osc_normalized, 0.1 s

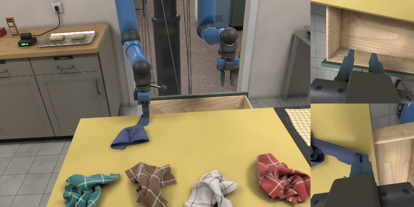R 537 -120 826, 6 0 -100, -100 0 -6, 4. L 414 268 889, 13 0 -99, -1 -100 0, 34. Base. Camera 1581 -21 1547, -84 -4 -54, 0 100 -7

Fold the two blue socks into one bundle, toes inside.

[-0.020, 0.000, -0.001, 0.000, 0.000, 0.000, 1.00, 0.000, 0.000, 0.000, 0.000, 0.000, 0.000, 0.28, 0.000, 0.000, 0.000]
